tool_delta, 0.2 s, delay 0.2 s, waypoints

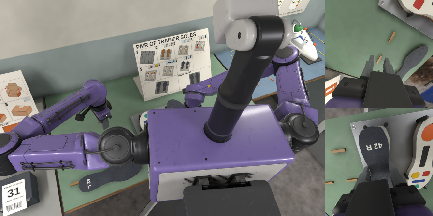R 164 892 600, -1 100 0, -90 -1 -44, 56. L -210 846 557, 0 100 0, 63 0 -78, 30. Base. Camera 968, 4 79 61, 100 -5 0

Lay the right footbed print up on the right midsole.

R504507512500500503490 L500500500501500500500 B500500500
